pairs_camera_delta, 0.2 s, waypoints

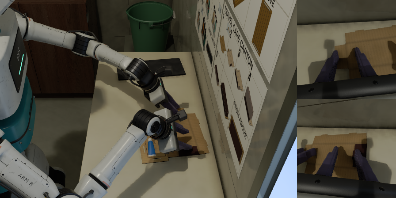R 128 138 1102, 52 28 81, 13 91 -40, 45. L 109 47 1229, 57 56 60, 15 65 -75, 45. Base. Camera 853, 1 -76 -65

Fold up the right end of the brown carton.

R: position x=+1 y=+5 z=+8 rotation rx=+0.3 ry=-0.7 rz=+0.4 grip=-1 | L: position x=+0 y=+0 z=-2 rotation rx=-1.2 ry=-0.2 rz=+0.9 grip=+1 | base forward=+0 left=+0 turn_left=+0.0
